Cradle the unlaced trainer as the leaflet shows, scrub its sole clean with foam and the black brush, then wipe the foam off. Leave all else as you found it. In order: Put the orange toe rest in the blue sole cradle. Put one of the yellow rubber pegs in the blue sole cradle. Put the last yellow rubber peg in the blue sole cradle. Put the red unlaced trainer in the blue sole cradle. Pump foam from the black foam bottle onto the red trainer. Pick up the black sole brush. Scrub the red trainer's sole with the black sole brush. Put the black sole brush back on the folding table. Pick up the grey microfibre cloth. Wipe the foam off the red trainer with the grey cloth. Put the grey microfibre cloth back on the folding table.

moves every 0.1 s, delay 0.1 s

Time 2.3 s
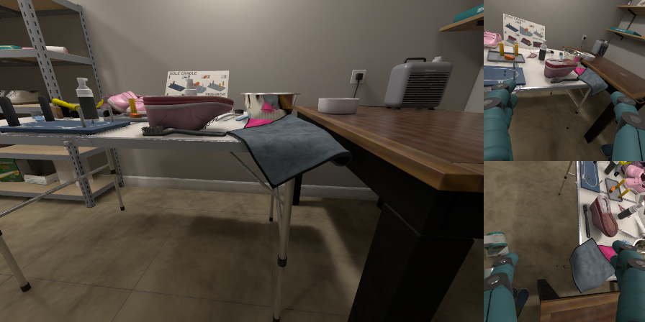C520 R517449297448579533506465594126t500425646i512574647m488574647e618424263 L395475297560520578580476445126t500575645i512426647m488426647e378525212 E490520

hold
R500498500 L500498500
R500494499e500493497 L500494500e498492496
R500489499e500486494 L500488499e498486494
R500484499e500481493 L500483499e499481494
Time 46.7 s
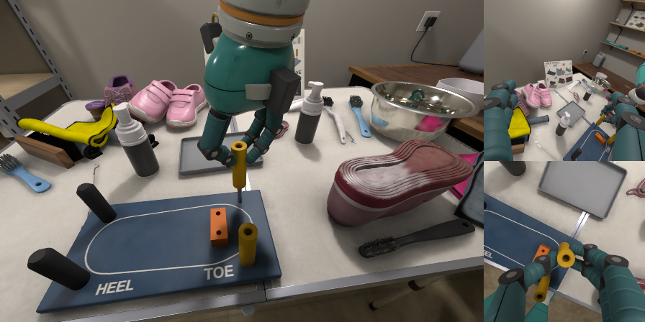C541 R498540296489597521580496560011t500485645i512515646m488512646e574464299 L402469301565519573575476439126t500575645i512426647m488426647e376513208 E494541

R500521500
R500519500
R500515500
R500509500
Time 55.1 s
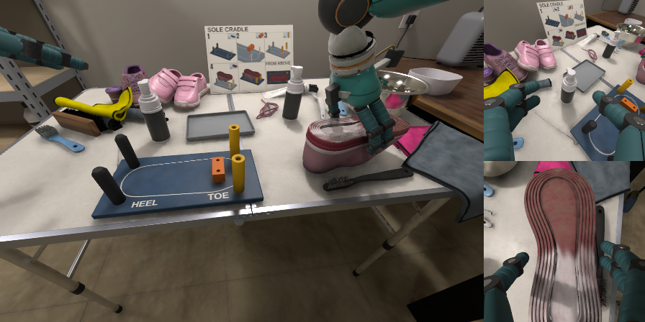C541 R558552330544589515532500405099t500441646i512558647m488557646e594472291 L425518334549551570582498443072t500548646i512458646m488458646e385519226 E494541

hold
L500501499
hold
L500500500
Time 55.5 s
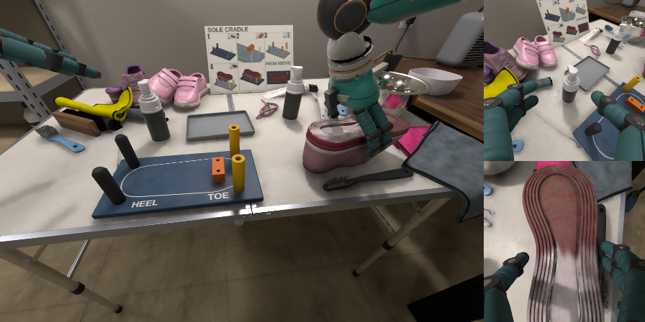C541 R558553330544588515532500405099t500441646i512558647m488557646e594473291 L426521336548553570582500443074t500546645i512455646m488455646e386519228 E494541

hold
hold
L500499501
hold
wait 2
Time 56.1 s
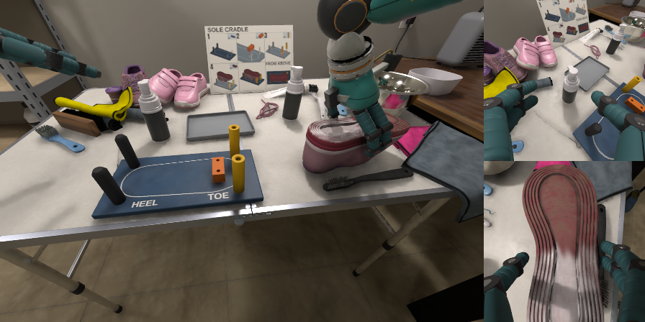C541 R558553330544589515532500405099t500441646i512558647m488557646e594473291 L426520337548553570582500443075t500547645i512455646m488455646e386519228 E494541

Rt500507500i500496500m500494500
hold
Ri500496500m500494500
Ri500496500m500494500
Ri500496500m500494500
Rt500501500i500496500m500494500
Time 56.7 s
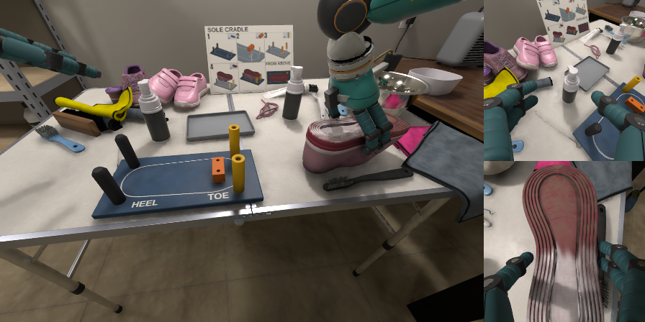C541 R558553330544589515532500405087t500448646i512553647m488550646e594473291 L426520337548553570582500443075t500547645i512455646m488455646e386519228 E494541

Rt500502500i500496500m500494500
Rt500503500i500496500m500494500
Rt500504500i500496500m500499500
Rt500504500i500495500
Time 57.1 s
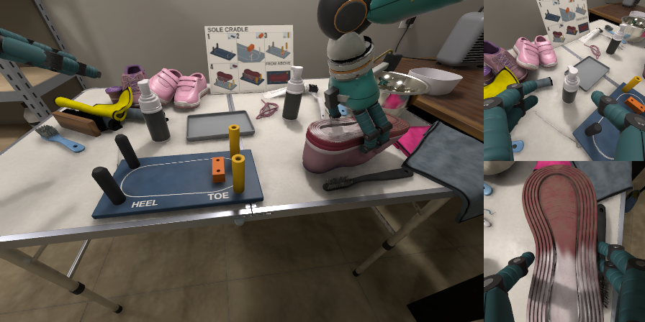C541 R558553330544589515532500405080t500450646i512549647m488544646e594473291 L426520337548553570582500443075t500547645i512455646m488455646e386519228 E494541

Rt500504500i500501500
Rt500503500i500501500
Ri500496500m500496500
Rt500512499i500486499m500488499
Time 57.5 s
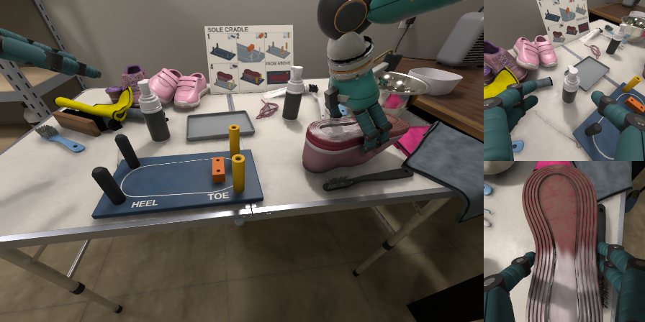C541 R558553330544589515532500405076t500453646i512549647m488544646e594473291 L426520337548553570582500443075t500547645i512455646m488455646e386519228 E494541

Rt500521497i500480498m500481498
Rt500524497i500479498m500481498
Rt500526495i500478497m500479497
hold
R500496500
R500489500t500526496i500478498
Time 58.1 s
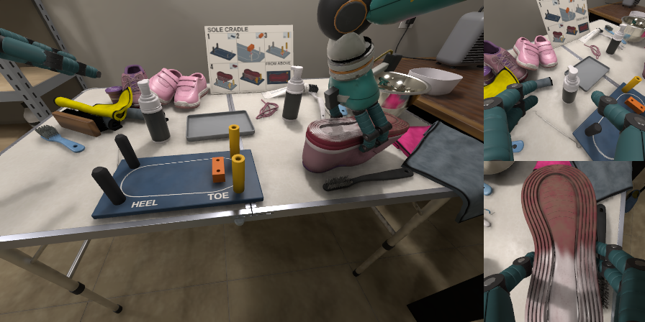C541 R558553330544589515532500405071t500455645i512545646m488541646e594473291 L426520337548553570582500443075t500547645i512455646m488455646e386519228 E494541

R497479500
R493469499
R487462497
R481457496
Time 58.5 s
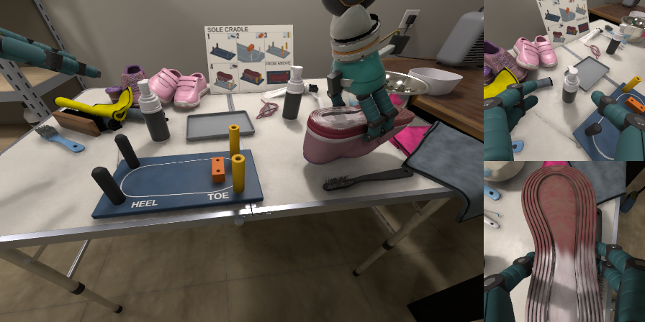C541 R556544330544589515532500405071t500455645i512546647m488541646e594468291 L426520337548553570582500443075t500547645i512455646m488455646e386519228 E494541

R474459495
R466465493500501499500e474478512
R459475491500502499500e463472514
R453486491500503500500e457479513
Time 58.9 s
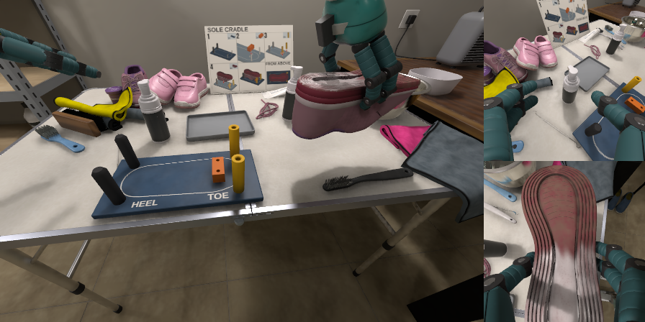C541 R545527328544588515532500405071t500455645i512546647m488541646e588460295 L426520337548553570582500443075t500547645i512455646m488455646e386519228 E494541

R450495490500504500500e453487511
R450499490500504500500e451491508
R450499490500504500500e451495505
R450498490500504500500e450493501
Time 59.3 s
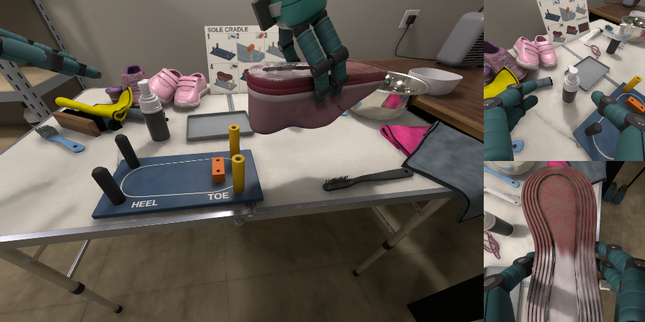C541 R524524324545588512527500404071t500455645i512546647m488541646e567453300 L426521337548553570582500443075t500547645i512455646m488455646e386519228 E494541

R451499490500503500500e450496498
R450498490500503501500e452501495
R450500489500504501500e452506493
R451498490500504500500e451505489
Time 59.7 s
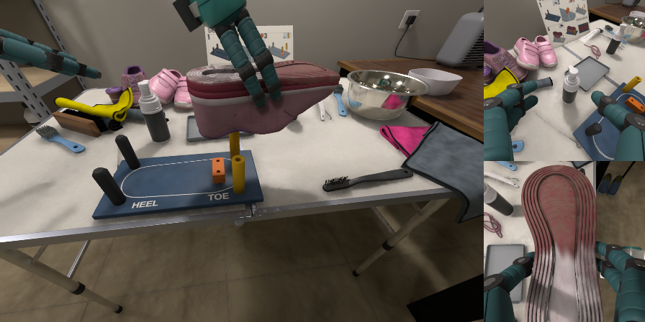C541 R502524319546588509521499402071t500455645i512546647m488541646e545452299 L426521337548553570582500443075t500547645i512455646m488455646e386519228 E494541

R451498489500503500500e449500484
R450498489501503500500e448500478
R453503490501503500500e450508475
R458509492500503501500
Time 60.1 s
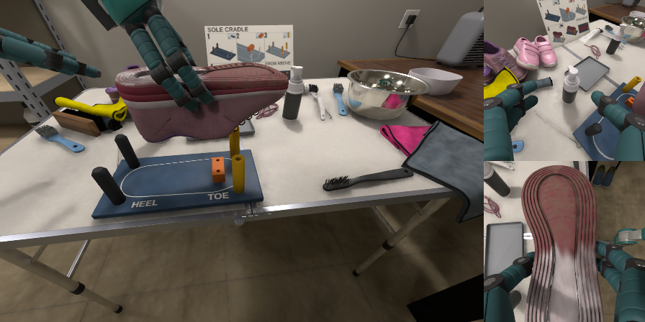C541 R479523315547588507515499401071t500455645i512546647m488541646e522454292 L426520337548553570582500443075t500547645i512455646m488455646e386519228 E494541

R470513495500502501500
R485514497501501500500
R496511500
R500505501 L500500500
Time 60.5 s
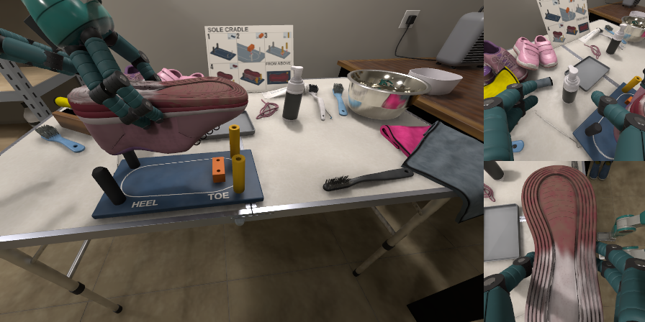C541 R466528312547588505512499401071t500455645i512546647m488541646e507460283 L426520337548553570582500443075t500547645i512455646m488455646e386519228 E494541

hold
hold
hold
R500505499
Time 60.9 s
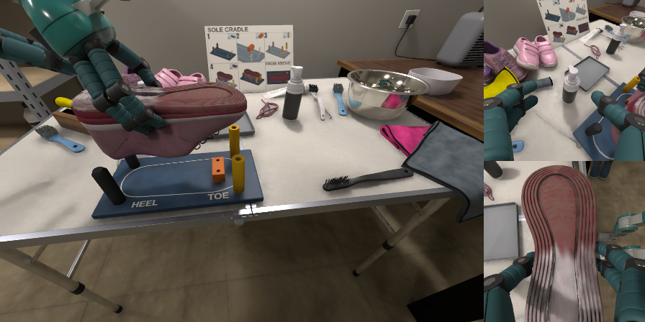C541 R466530312547588506512500401071t500455645i512546647m488541646e506461282 L426520337548553570582500443075t500547645i512455646m488455646e386519228 E494541

R501512498
R501518497501500500500
R501522497
R500525498
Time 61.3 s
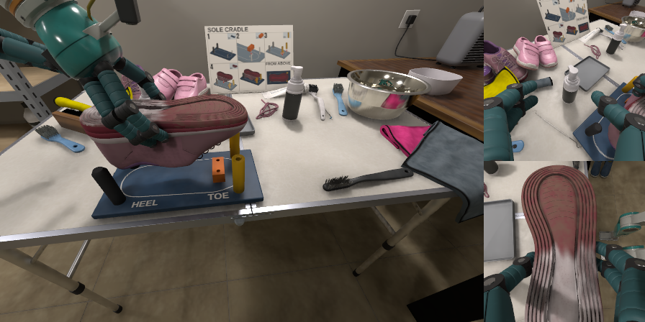C541 R466536312547588506512501401071t500455645i512546647m488541646e506464282 L426520337548553570582500443075t500547645i512455646m488455646e386519228 E494541

R500525500
R500520500
R500514500
R500507500
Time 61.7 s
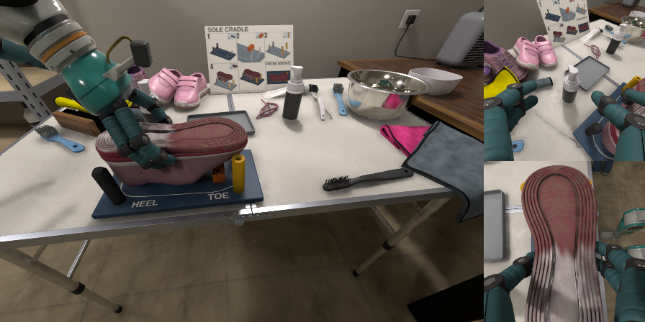C541 R466546311547588506512501401071t500455645i512546647m488541646e504471279 L426520337548553570582500443075t500547645i512455646m488455646e386519228 E494541

hold
hold
hold
R500501500
R500503500
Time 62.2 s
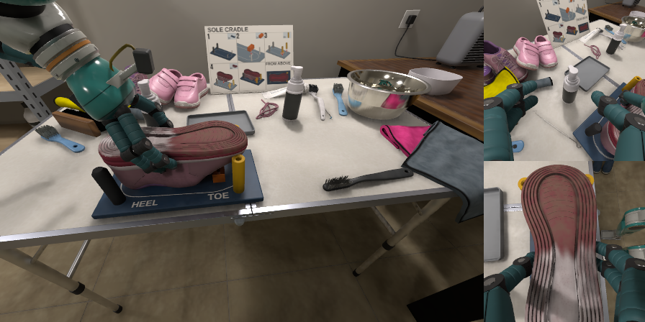C541 R466548311547588506512501401071t500455645i512545647m488541646e504472279 L426520337548553570582500443075t500547645i512455646m488455646e386519228 E494541

R499505499
R500499500
hold
hold
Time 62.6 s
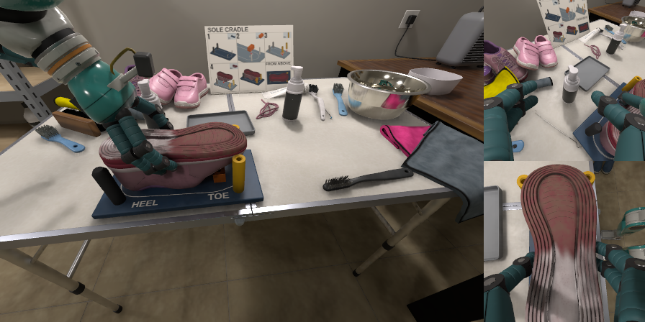C541 R466548311547588506512501401071t500455645i512545647m488541646e503473278 L426520337548553570582500443075t500547645i512455646m488455646e386519228 E494541

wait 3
R500500500t500523497i500480498m500481498
Rt500511499i500491499m500491499
Rt500499500i500501500m500501500
Rt500498500i500502500m500502500
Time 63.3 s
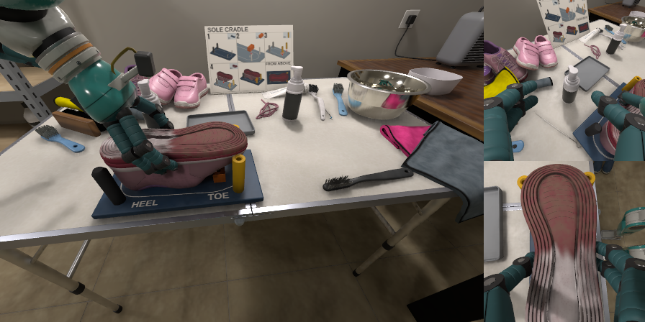C541 R466548311547588506512501401073t500454645i512546647m488542646e504473278 L426520337548553570582500443075t500547645i512455646m488455646e386519228 E494541

Rt500498500i500503500m500503500
Rt500497500i500503500m500503500
Rt500492500i500509500m500511500
Rt500492500i500506500m500510500
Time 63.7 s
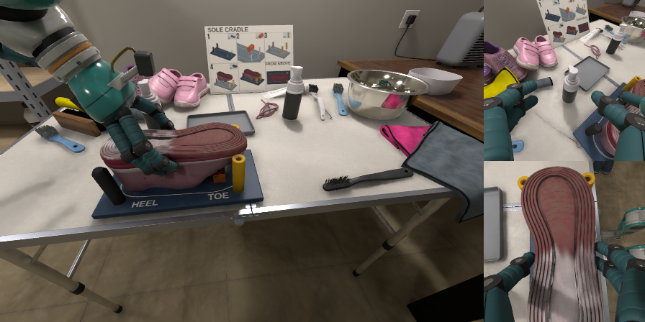C541 R466548311547588506512501401080t500451645i512549647m488545646e503473278 L426520337548553570582500443075t500547645i512455646m488455646e386519228 E494541

Rt500495500i500503500m500507500
Rt500499500m500502500
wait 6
R500499500
R500493500
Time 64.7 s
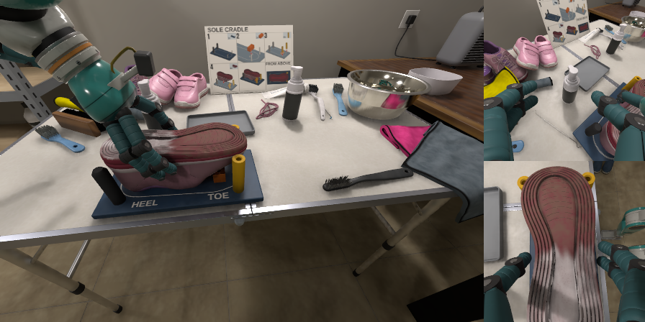C541 R466548311547588506512501401092t500445645i512554647m488554647e503473278 L426520337548553570582500443075t500547645i512455646m488455646e386519228 E494541

R500485500
R501476499
R503467499
R506466499500496500500
